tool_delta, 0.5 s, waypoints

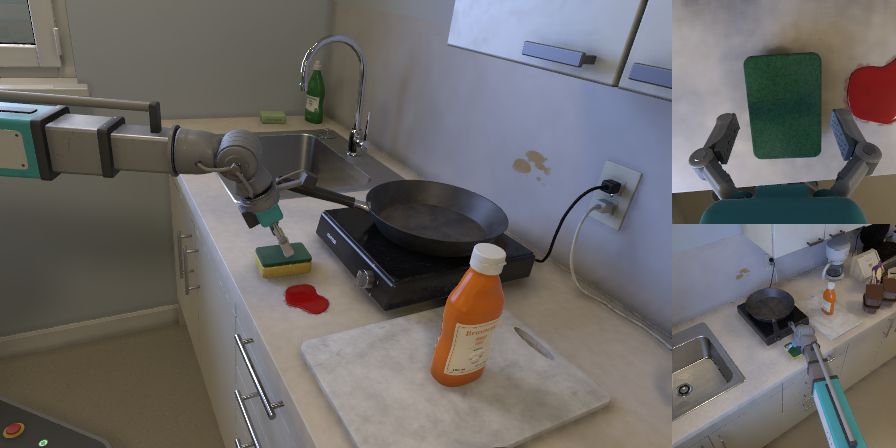R -56 447 777, 39 91 16, 38 0 -93, 70. Camera 1408, 4 45 89, 100 -9 0

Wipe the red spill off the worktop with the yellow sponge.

R485500531
